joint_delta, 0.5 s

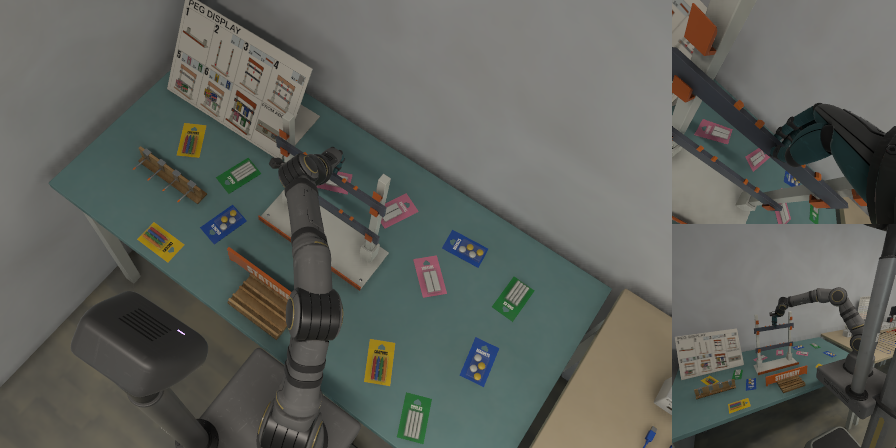R joints -16 31 28 77 125 -50 -114, 562 279 1087, 10 0 -100, 99 -4 10, 3, tips 12 32 104, 20 47 106, 4 47 105. Torso joints 586. Base. Camera -93 -154 2453, 37 23 -90, 59 -81 4

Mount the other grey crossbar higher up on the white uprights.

R498501495524487516524497t504519492i497489495m500492496 B500500500
